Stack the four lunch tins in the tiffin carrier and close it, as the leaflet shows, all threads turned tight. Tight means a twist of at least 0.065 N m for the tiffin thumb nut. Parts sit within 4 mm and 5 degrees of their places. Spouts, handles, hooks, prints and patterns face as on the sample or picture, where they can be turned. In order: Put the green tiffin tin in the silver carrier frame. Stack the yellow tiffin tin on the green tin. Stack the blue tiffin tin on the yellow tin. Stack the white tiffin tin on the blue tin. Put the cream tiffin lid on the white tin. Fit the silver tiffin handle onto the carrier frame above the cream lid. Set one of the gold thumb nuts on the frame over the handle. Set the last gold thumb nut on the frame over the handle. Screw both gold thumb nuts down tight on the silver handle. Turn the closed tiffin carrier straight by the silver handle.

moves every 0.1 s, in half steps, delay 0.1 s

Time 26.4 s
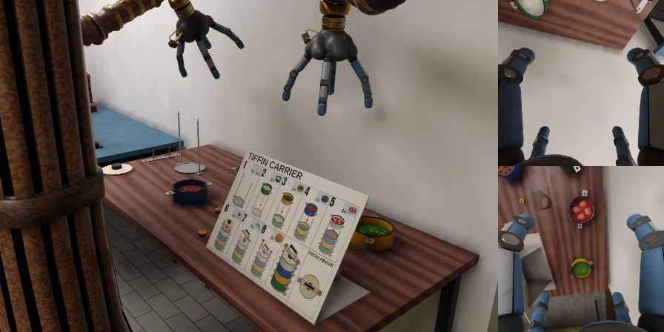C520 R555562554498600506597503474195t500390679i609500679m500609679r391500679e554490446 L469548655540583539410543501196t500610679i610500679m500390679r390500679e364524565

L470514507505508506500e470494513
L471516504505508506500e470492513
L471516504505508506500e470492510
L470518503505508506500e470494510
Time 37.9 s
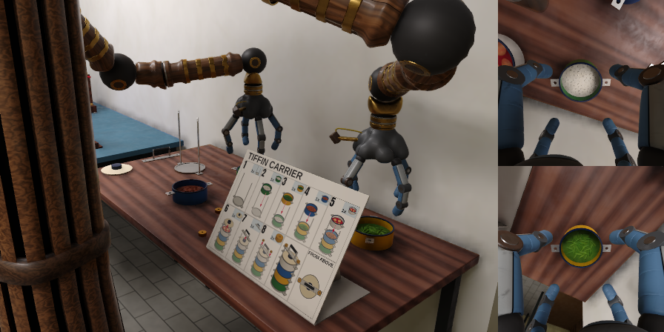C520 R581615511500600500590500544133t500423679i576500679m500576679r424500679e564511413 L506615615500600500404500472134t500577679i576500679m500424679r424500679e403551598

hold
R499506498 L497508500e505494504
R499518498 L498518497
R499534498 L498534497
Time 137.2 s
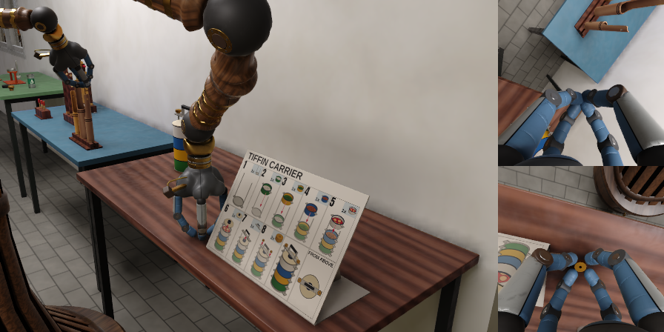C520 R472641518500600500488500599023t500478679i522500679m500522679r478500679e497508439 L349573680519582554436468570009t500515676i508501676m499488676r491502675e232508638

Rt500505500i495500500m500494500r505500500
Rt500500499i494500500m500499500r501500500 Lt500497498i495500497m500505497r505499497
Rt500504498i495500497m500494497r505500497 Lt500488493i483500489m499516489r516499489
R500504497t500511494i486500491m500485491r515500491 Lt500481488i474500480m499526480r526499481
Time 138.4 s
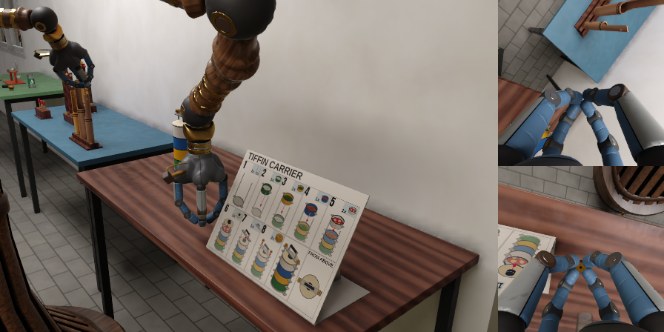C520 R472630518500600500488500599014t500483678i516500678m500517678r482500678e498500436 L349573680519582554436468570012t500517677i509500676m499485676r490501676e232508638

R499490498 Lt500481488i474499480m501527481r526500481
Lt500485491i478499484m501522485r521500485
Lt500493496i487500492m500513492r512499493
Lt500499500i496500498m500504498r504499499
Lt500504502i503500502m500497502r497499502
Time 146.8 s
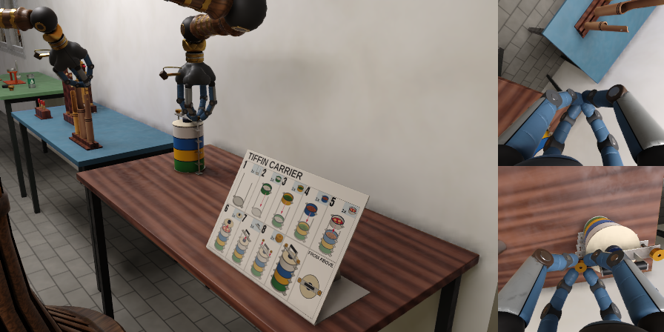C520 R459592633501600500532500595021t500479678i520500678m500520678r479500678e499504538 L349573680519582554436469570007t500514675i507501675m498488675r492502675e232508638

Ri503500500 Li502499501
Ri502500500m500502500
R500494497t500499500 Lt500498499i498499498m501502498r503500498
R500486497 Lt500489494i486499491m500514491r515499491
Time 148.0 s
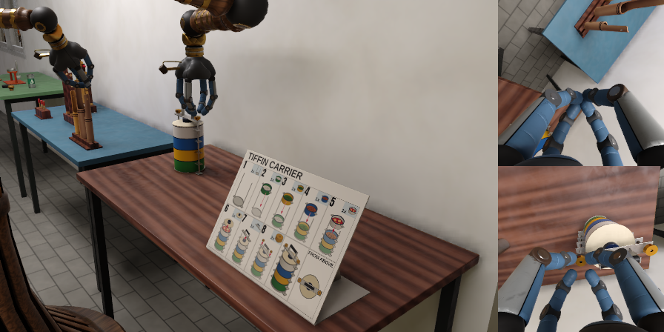C520 R459588633501600500532500595029t500476678i524500678m500524679r476500679e500502538 L349573680519582554436469570013t500517677i509501677m499485677r490501677e232508638

Lt500495498i493500497m500506497r506499497
Lt500487493i481500488m499517489r517499489
Lt500481489i473500480m499526481r526499481
Lt500489494i482500488m500517489r517499489
Lt500496498i491500495m500507496r508499495
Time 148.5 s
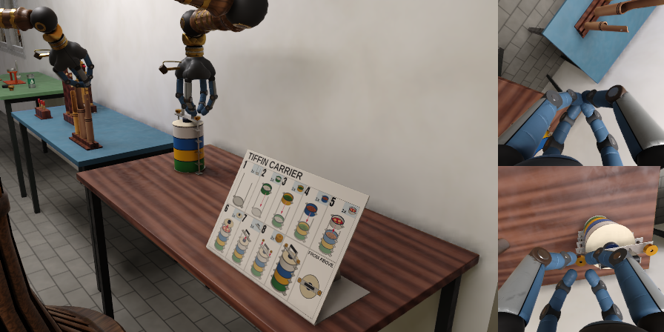C520 R459588633501600500532500595029t500476678i524500678m500524679r476500679e500502538 L349573680519582554436469570007t500514676i507500676m498487675r491501676e232508638

Lt500502501i500499500m500498501r499499500
Lt500503501i502499501m500497501r498499501
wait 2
Lt500492496i487500492m501513493r512500493
Lt500484490i476500483m501525484r523500484
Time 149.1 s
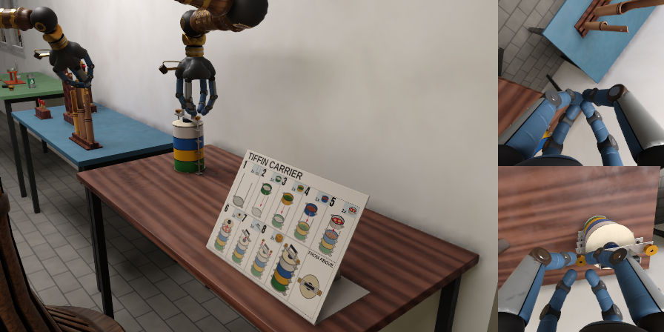C520 R459588633501600500532500595029t500476678i524500678m500524679r476500679e500502538 L349573680519582554436469570013t500516677i508500677m498484676r489500677e232508638

Lt500482489i473500480m501528482r526500481
Lt500490494i482500488m501518490r517499489
Lt500496498i491500495m500508496r508499495
Lt500503501i500501500m500499501r499499501
Lt500503501i501501500m500498501r498500501
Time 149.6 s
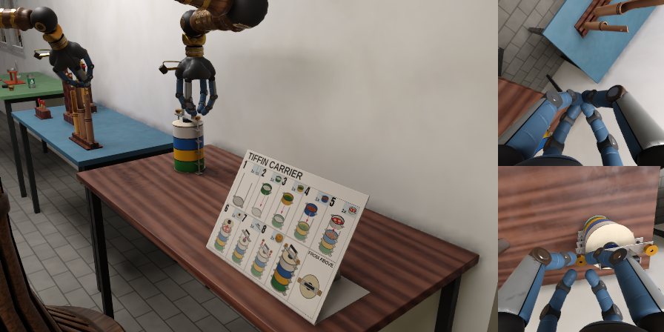C520 R459588633501600500532500595029t500476678i524500678m500524679r476500679e500502538 L349573680519582554436469570008t500514676i507500676m498487676r491501676e232508638

hold
hold
Lt500492496i488500493m500512493r512499493
Lt500484490i477500484m500523484r523499484
Rt500503500i497500500m500497500r504500500 L505498496t500484490i477500483m500523483r523499483
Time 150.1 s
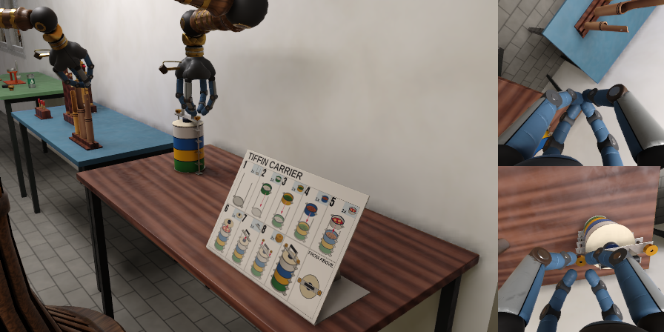C520 R459588633501600500532500595029t500476678i524500678m500524679r476500679e500502538 L349573680519582554436469570007t500514676i506501675m498488675r491501676e232508638

R500496497503500503500t500504500i496500500m500496500r505500500e502496499 L513498494499498496500t500492495i486500491m499514491r514499491
R502496496505500503500t500504500m500496500 L526500491496496493500t500498499i495500497m499504498r504499497
R502496496505500503500t500504500i496500500m500495500r505500500 L547502487495492488500t500503502i502500502m499497502r497499502
R502498496505500503500t500504500i496500500m500495500r505500500 L566504482493488485500t500503501i502499501r497499501
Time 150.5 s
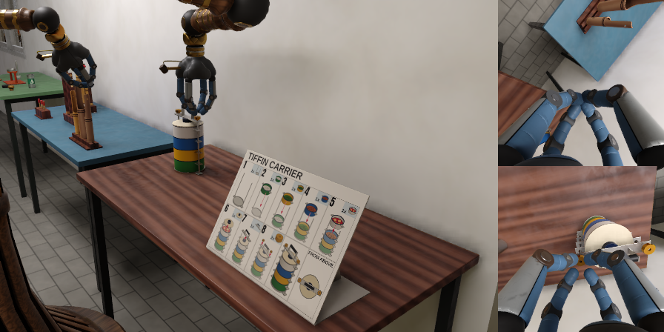C520 R459587633499600503532498595020t500481679i520500678m500520679r481500679e501502536 L355573679522582553432474569010t500516677i507501676m498486676r490501676e236513640

R502498499505500503500t500504500i496500500m500495500r505500500 L583504478492486481500
R500496497504500505500t500504500i495500500m500495500r505500500 L593506475489486478500t500497498i496500497m500504497r504499497
R499496496504500505500t500504500i495500500m500495500r506500500 L596506475488484476500t500492496i488500493m500512493r511499493
R500496497505500503500t500504500i495500500m500495500r506500500 L596506475488482476500t500490495i486500491m500514491r514499491
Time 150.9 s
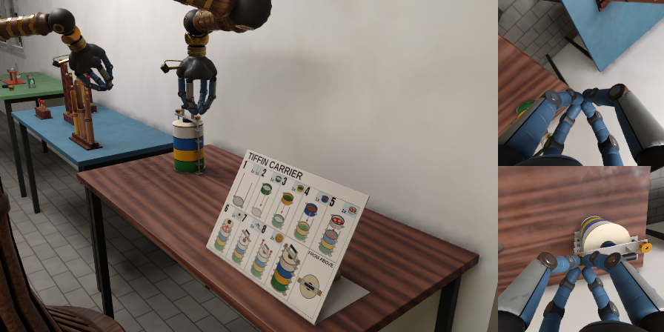C520 R459587633496600506532496595010t500485679i515500679m500515679r486500679e501503534 L372575675528583549423489563011t500516676i507500676m497486676r489501676e247524643

R500496497505500503500t500504500i495500500m500494500r506500499 L599506475488484479500t500495498i492500496m500508496r508499496
R500496497505500503500t500505500i495500500m500494499r506500499 L598506474486484480500t500503501i502500501m500498501r498499501
R500498497505500503500t500505500i494500500m500493499 L596506475483484480500m499498501
R501498494505500503500t500506499i493500499 L595504476480484482500t500502501r499499501
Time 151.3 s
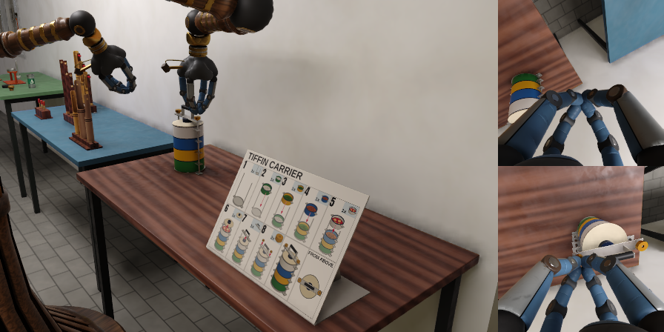C520 R459586633494599509532493594004t500488680i512500680m500512681r489500681e502504531 L394576669535583544415508553011t500516677i507500676m497486676r489501676e265538645

R501496494504500505500t500506497i492500496m500490495r510500495 L589504479474484490500t500497499i496499498m499504498r504499498
R500496497504500505500t500507496i490500494m500489494 L581504482468486495500t500492497i489500494m500511494r511499494
R499496498505500503500i491500495 L571502485466490500500t500490495i486500492m500514492r513499492
R499496498505500503500 L559502487467492504500t500496498i493500496m500508496r507499496
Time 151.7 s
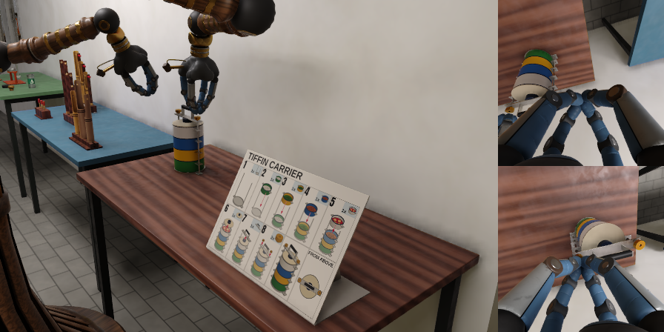C520 R459586633491599513533491594002t500489680i511500681m500511681r489500681e503506527 L415578665535590526410524537008t500514676i506500676m497487676r490501676e291545647

R500496497505500503500 L552500491467492507500t500502501i501500501m500499501r499499501
R499496496507500505500r509499495 L549500491467492507500t500503501
Rt500506497 L548500489468492508500
R500496497504500505500m501491495 L546502490468492508500t500499500i499499499m500501499
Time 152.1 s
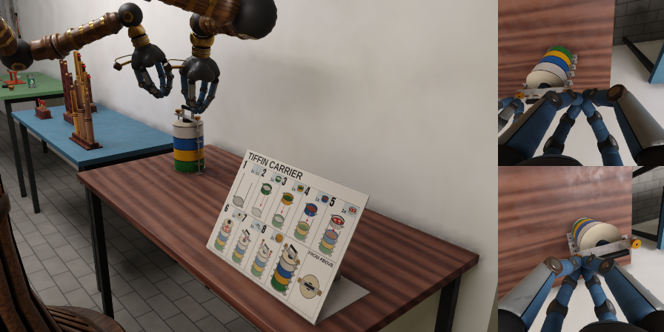C520 R459585633488598517533488594002t500489680i511500681m500511681r489500681e504508523 L426579662528596504407526525013t500517677i507500677m497485677r489501677e308543651

R499496498505500503500 L548502492466494510500t500494497i492499495m500508495r507499495e571474517
R499496498505500503500i492499495 L545502492469494510500t500490495i486499491m500514491r514499491
R499498498505500503500t500505496r508500495 L538502492474494509500i488499492m500513492r512499492
R499496498505500503500 L531506493478494508500t500499500i497500499m500503499r502499499
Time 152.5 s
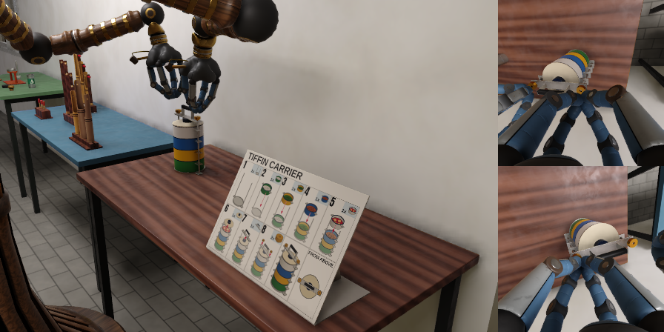C520 R459585633485597520533485593002t500489680i511500681m501511681r490500681e504509520 L436580660520596482404523514008t500513676i506499676m496487676r490501676e322538653

R497496497505500503500 L519510495485496504500t500503501i502500501m500499501r499499501
R497496497504500505500 L510512497493498501500t500502501r499499501
R499498498504500505500 L502508499
R499498498504500502500m501492495 Lt500497499i496500498m499505498r504499498
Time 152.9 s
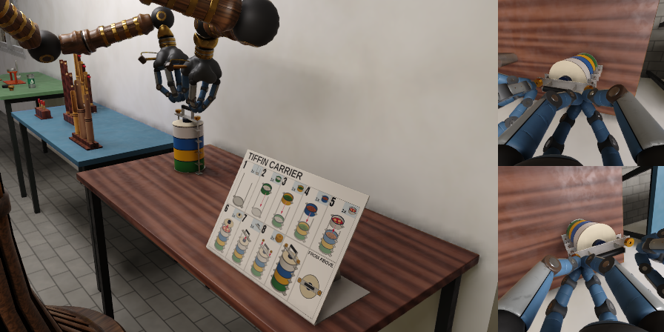C520 R459584633482596523534484593003t500488680i511499680m501511681r489500680e504511518 L439582659518595475403521511012t500516677i508499677m496485677r489501677e326537653

R499498498i493499496r507500496 Lt500492496i489500493m499512493r511499493
R499498498501500502500t500505497 Lt500490494i486500491m499515491r514499491
Re500498503 Lt500495497i492500495m500508495r508499495
Rm501493496 Lt500502501i501499501m500499501r499499501
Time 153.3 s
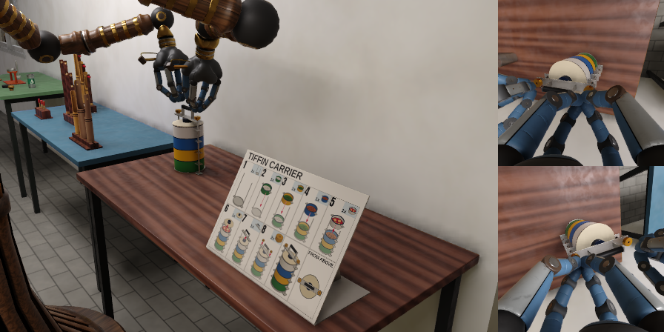C520 R459584633481595525534483592003t500488679i511499680m501511680r489500680e505512516 L439582659518595476403522511007t500513676i506499676m496487676r490501676e326537653

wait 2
Rm502493496 Lm500502499
R496498498t500505497 L497498500t500495497i493500495m500509495r508499495
Rr506501496 Lt500490495i486500491m500515491r514499491
R497498500i494500496m501493496 L497498500t500491496i488500492m500513492r512498492
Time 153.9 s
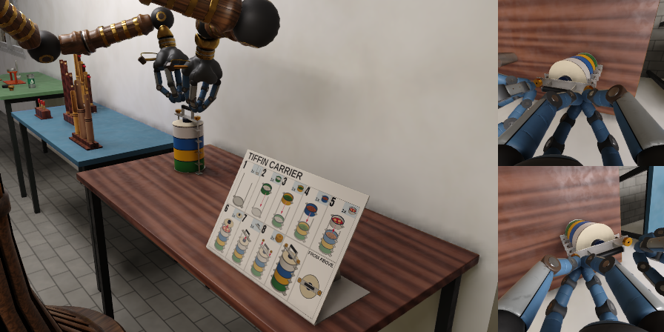C520 R459584633481595525534483592003t500488679i511499680m501511680r490500680e505511516 L439582659518595476403522511011t500515677i507499676m496485677r489501677e326537653

Rt500504497 Lt500499500i498500499m500503498r503498499
Lt500502501i502500501m500499500r499499501
Rt500504498
hold
Ri494499497m501494496 Lt500497498i496500497m500506497r504499497
Lt500493496i489500494m500512494r511499494
Rr506500497 Lt500491495i487500492m500514492r512499492
Lt500498500i497500499m500504498r503499499
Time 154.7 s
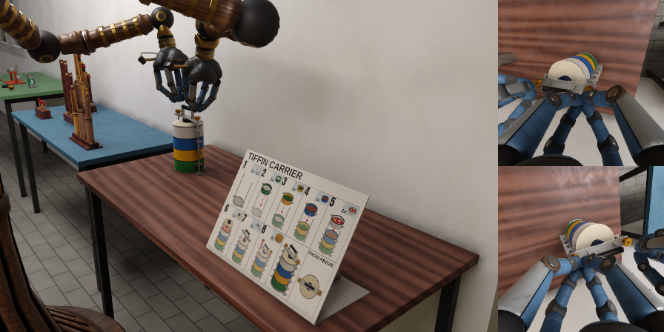C520 R459584633481595525534483592004t500488679i512499680m501511679r489500680e505511516 L439582659518595476403522511009t500514677i506498676m496486676r489501676e326537653

Rt500499500i501499500m500501500r499500500 Lt500502501i501500501m500499501r499499501
Rt500501499i498499499m500499499r501500499 Li501500501
Rr501500499 Lm500501500r500499500
Rt500502499m500497499 Lt500497498i496500497m500506496r504499497
Lt500492496i489500493m500512493r511499493
Lt500490495i487500491m500515491r513498491
Rt500499499i501499499m501499499r499500499 Lt500495498i493500496m500508496r507498496
Rt500500498i497499497m501497497r503500497 Lt500502501i502500501m500499500r499499501
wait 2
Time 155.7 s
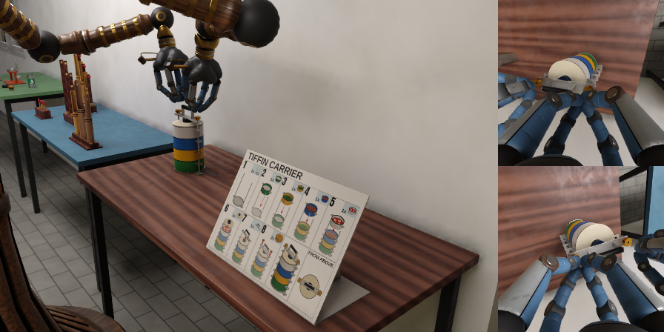C520 R459584633481595525534483592005t500486678i512498679m501511679r488500678e505511516 L439582659518595476403522511011t500514677i507498676m495485677r489501677e326537653

Rt500501499 Li499500499m500502499r501499499
Ri496500498m501497498 Lt500495497i492501495m500509495r508499495
Lt500490494i486500491m500515491r514499491
Rr503501498 Lt500492496i488500493m500514493r512499493
Lt500499500i497500499m500504499r503499499
Lt500502501i501501501m500499501r499499501
Rr503501499
R497502497 L497504500
R501508494 L496516501t500498499i498500499m501503498r502499499
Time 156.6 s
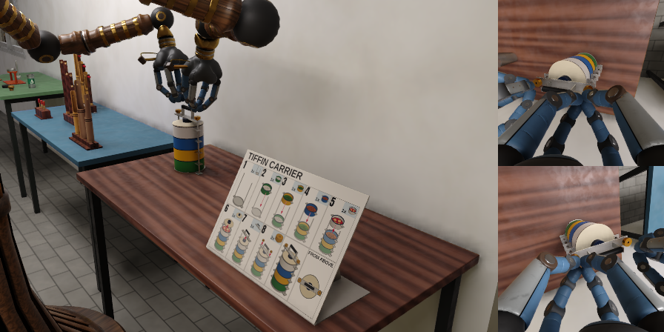C520 R459585633481595525534483592006t500486677i512498678m502511678r489500678e505511516 L439583659518595476403522511012t500516678i507499677m495484677r489501677e326537653

R502514493 L494524502t500494497i491500495m500510494r509499495
R502514496 L494526502t500490494i486501491m500515491r514498491
R500514497498506501500 L496524501502508499500t500493496i489501493m500511493r510498493
R499514498495520504500i496501498r503502498 L497518500503520495500t500501500i499501499m500502499r501498499
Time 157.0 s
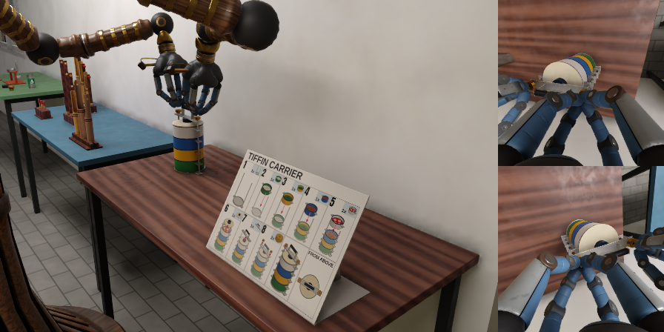C520 R459588632481595525536483592006t500486677i512498678m502511678r489500678e504514515 L438589660518595476403522513007t500513676i505499676m495487676r490501676e325539651

R499512498492542509500e491518502 L499512498508542488500t500502501i501501501m501499501r499499501e499490508
R497508500488568517500e490526500 L497506497514568483500e499482514
R497506500485584523500r502501500e484536500 L497506497516584479500t500497499i494501497m501507497r504499499
R497504500482590525500m500496498 L500506497516590476500t500492495i487501492m501515492r510499494
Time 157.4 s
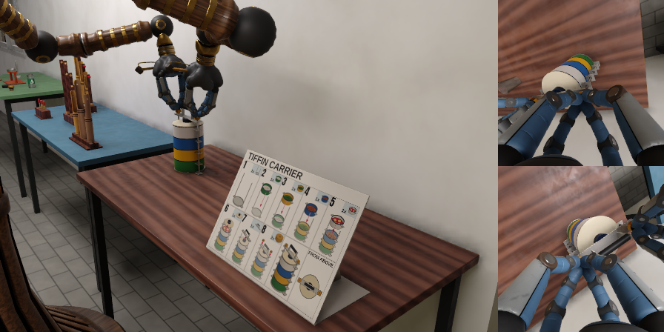C520 R460589632482595525574497567006t500486677i512498678m503512678r491501676e502518514 L438589660518595476423529556011t500515677i507498677m496485677r491501675e324536654

R496504501481592524500e481538502 L502506499516592476500t500491495i486501491m502517491r512499493
R494504499482592522500r501500500 L500506500518592478500
R496504498482592522500e480538501 L499506498519592476500m503516492e499478514
R496504498482592525500 L499506496518592475500r513499493
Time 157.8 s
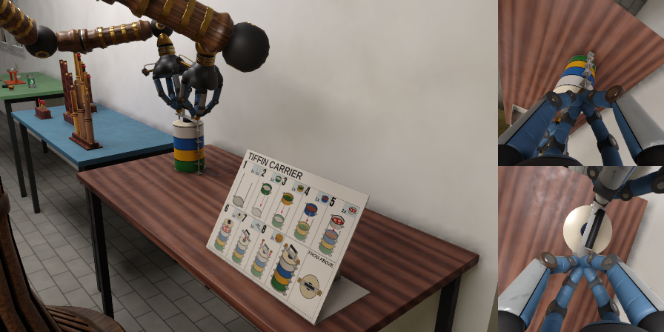C520 R460589632482595525598518503007t500486677i512498678m505513678r494502676e498527514 L438589660518595476483527595007t500514677i506498676m496487677r491501675e323532657

R496502498483592524500r498499501e477538501 L500504497517592476500i487502492
R496502498482590522500m499496498 L500506497518592478500m503516491
R496500498484580521500 L502502496516580479500
R496494498489558515500e484522506 L501496494510558484500t500492495
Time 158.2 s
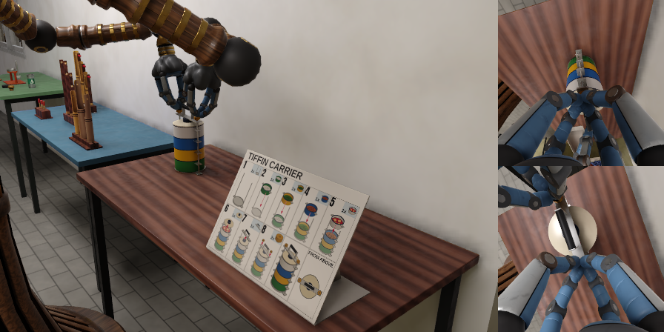C520 R460589632482595524575530441007t500486677i512498678m505513679r493501676e493535513 L438589660518595476548513587007t500514677i506499676m496488677r491502676e322528659

R496488498495528507500 L501492494504528492500i486501492m504516491r514498493
R496486498502494499500t500502499 L499488496498496501500t500491495
R496488498508462491500e512478505 L499486496495462509500t500492496i487500492m503515492r512498493e506498501
R499492498513436484500e521466506 L499492498488432517500t500491495i485500491m503516491r513498492e507504496
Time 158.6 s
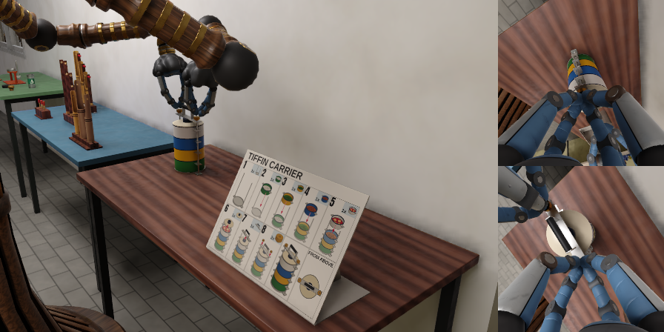C520 R459587632482595525572530437008t500486678i512498678m504513679r492501677e493535513 L438588660518595475553511584007t500515677i507500677m497488678r492502676e322528660

R500496497516420479500r501500500e521464506 L499498498482414522500e511512491
R499500498518414478500m500495498 L499500498481408524500
R500500500518412478500e518464506 L499500498482408522500
R500498497515412477500 L499498498484408524500
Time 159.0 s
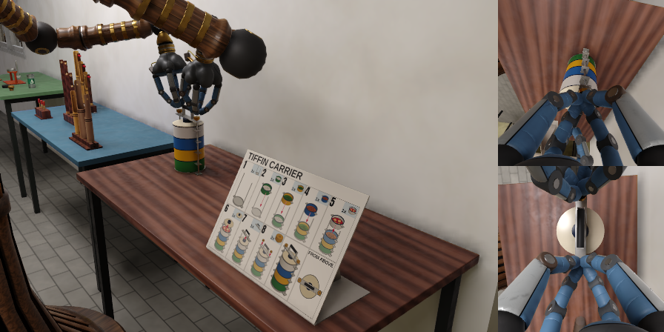C520 R459587632482595525598518502007t500486678i512498678m504513679r492501677e499526514 L438587660519595475480528594007t500515677i507500677m497488678r492502676e323532657

R499496498516412479500 L499498498484408524500t500497498i494500496m503508496r505497497
R499498498516412479500e515468509 L499498498483408524500t500501500i499500499m504502499r500497500e512514490
R500498497518414478500 L499500498482408522500i500500499r500497500
R499498498518414478500e514466507 L499498498482408522500i499500499
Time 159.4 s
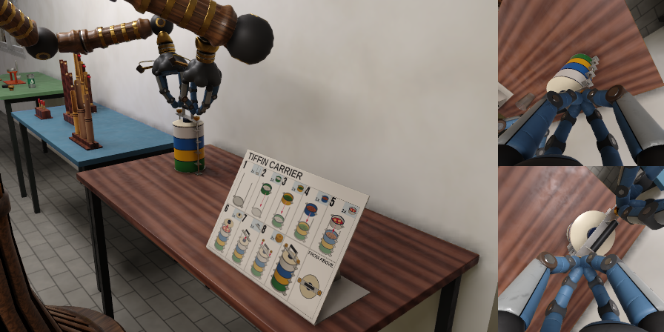C520 R459587632482595525577498564007t500486678i512498678m504513679r492501677e502519514 L438587660519595476421529553011t500517678i508500678m498487679r491502677e324536654

R497498500518412478500 L497498497481408524500
R499498498518412478500 L497498497481408524500t500494497i491500495m501510494r507498496
R497500497516414479500e509470511 L499500498484408524500t500490494i485500490m501517489r513498491
R499498498515414477500 L499500498484410524500m501516490r513498492
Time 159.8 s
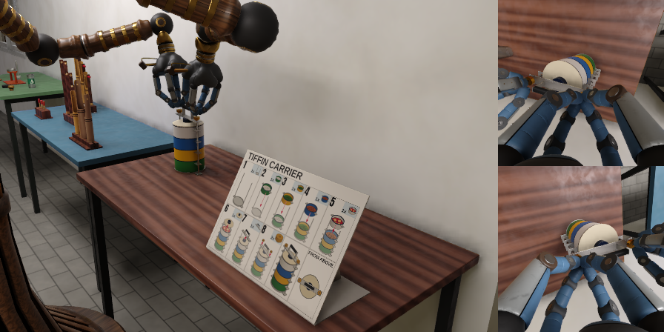C520 R459587632481595525519479596007t500486678i512498678m504513679r492501677e505512515 L438587660518595475402515485008t500515677i508501677m499488678r492501676e326541650

R498498501516412476500 L499498498484410524500t500498499i495500497m501506496r503498498
R497498500518412478500e506474511 L499500498481408524500t500501501i499500500m501502499r499498501
R499498498518414478500 L499498498482408522500m501502499
R499498498518414478500 L497500497484408524500r500499500
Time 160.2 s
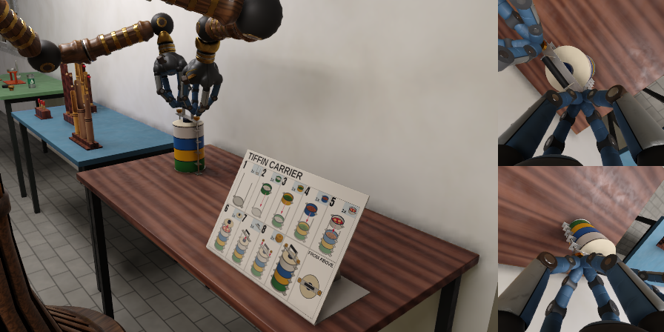C520 R459587632481595525452469582007t500486678i512498678m504513679r492501677e506505517 L438587660518595475435493425010t500516678i509501678m499486678r490501677e329546646

R497498497518412478500e503476513 L499498498484406524500
R499498498516410476500 L497498500482404525500
R499498498516408476500 L499498498482404525500
R499498498516408476500e503478513 L499500498482404525500e516514482
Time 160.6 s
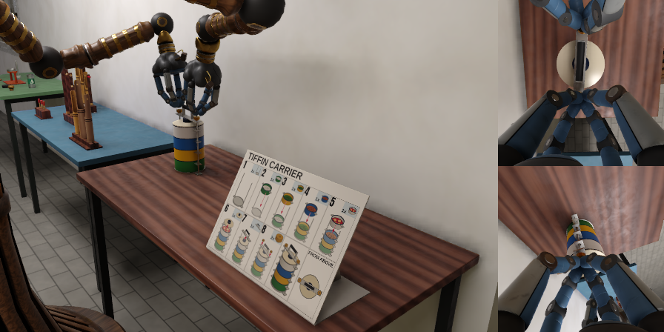C520 R459587632481595524411473537007t500486678i512498678m504513679r492501677e507501518 L438587660518595475494476403011t500516678i509501678m499486678r490501677e331549642

R499498498519408476500 L497500497484404524500r501498499
R497498500519408476500e502480509 L497498500484404524500
R497498500518410478500 L499498498481404524500
R497498500516410476500e500480513 L499500498481404524500t500495497i492499495m501510495r507499496e519510482
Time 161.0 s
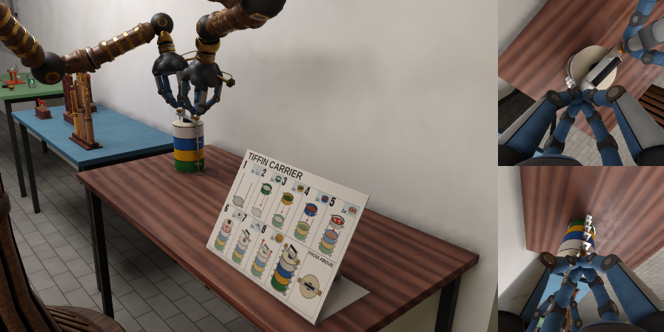C520 R459587632481595524409492459007t500486678i512498678m504513679r492501677e508495520 L438587660519595475571469437011t500516678i509501678m499486678r490500677e335554635

R499500498518408475500 L499500498485416523500t500490494i485499490m501516490r513499492
R497498500519408476500e501484507 L496500498490442516500t500492495i487499492m501514491r512499493
R497498497518410478500i496502498 L497502497494466508500t500499500i497499499m501504498r502499500
R497496497516410476500e499484511 Lt500501501i499500500m500502499r500499501
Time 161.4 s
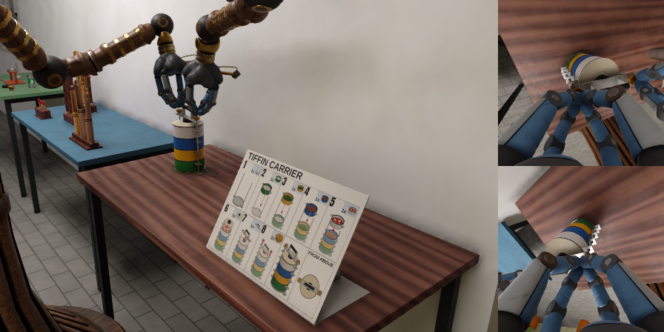C520 R459587632481595524457515411007t500486678i512498678m504513679r492501677e509491521 L438588660519595475595476479008t500515677i508501677m500487678r491501676e337556632

R497498500516416479500 L499498498501496502500m500502499r500499500
R498500501513436484500
R499502498508460491500e499494506
R499502498503482495500
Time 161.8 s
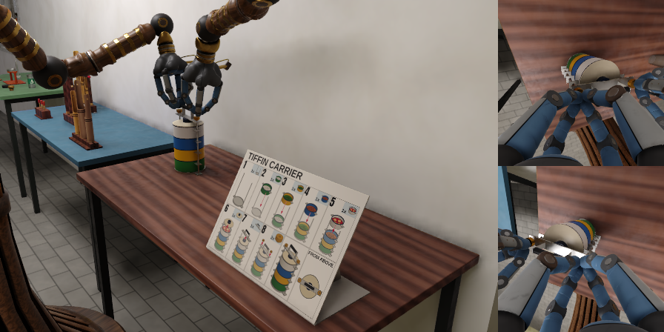C520 R459587632481595524507526404007t500486678i512498678m504513679r492501677e509488522 L438588660518595476595477481011t500516678i509501678m499486678r490501677e338556632

hold
R496498498i496501498 Lm501504498
Lt500499499
Li498499498
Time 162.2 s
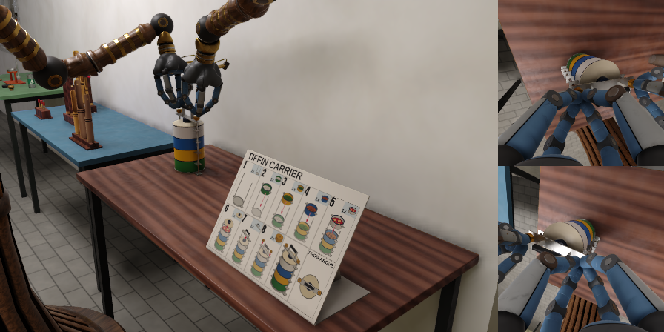C520 R459588632482595524509526404007t500486678i512498678m504513679r492501677e509488523 L438588660518595476595477481011t500516678i509501678m500486678r490501677e338556632

R499502498500506500500 L500502500499506498500
R495510497498520504500 L503512503502520496500i498499499
R493514495495540509500 L505516503506540492500
R495510497489566515500 L503508500511566485500e496480524
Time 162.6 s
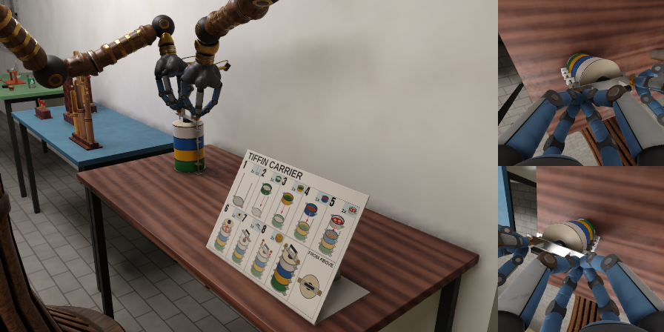C520 R459589631482595525493524403005t500485678i512497678m505510677r492501677e509490521 L439589660517595475590474466011t500516678i507500676m498486678r489501677e338555633

R496508498484584521500m498498499 L502508499515584477500e489482525
R496508501483592524500r501501499 L500508500515592474500e487486521
R494508499485594526500m498499499 L502508499515594474500e489486522
R494508499485592526500t500502499i497502499 L500506497515592474500e491484520
